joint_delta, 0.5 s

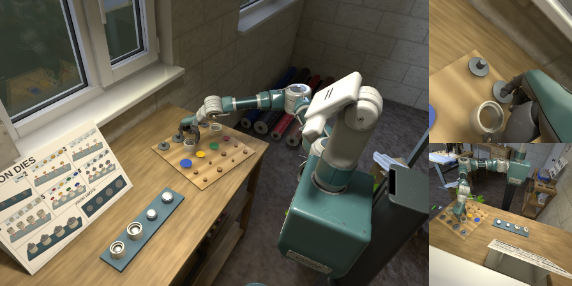R joints 85 66 -97 94 -118 50 -135, 609 -335 67, 0 0 -100, 100 -9 0, 43, tips 15 7 125, 15 86 126, 7 44 74, -10 40 66, -21 39 59. Torso joints 638. Base. Camera 118 525 889, 30 -70 -65, -90 -44 6

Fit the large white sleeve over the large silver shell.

R475497494495477475517497t500503500i500497500m500500499r500500499l500500500 B500500500
